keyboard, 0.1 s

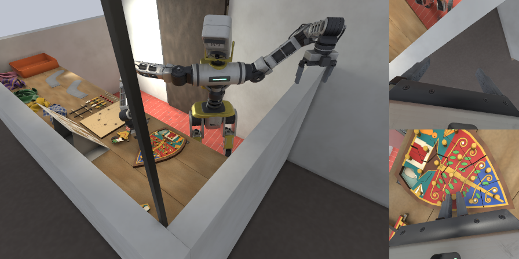R -305 884 920, 39 92 2, 6 0 -100, 11. L 491 421 799, 0 100 0, 100 0 8, 110. Base. Camera 960, -1 66 75, 100 1 0

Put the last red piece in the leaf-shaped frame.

R> f3 x11
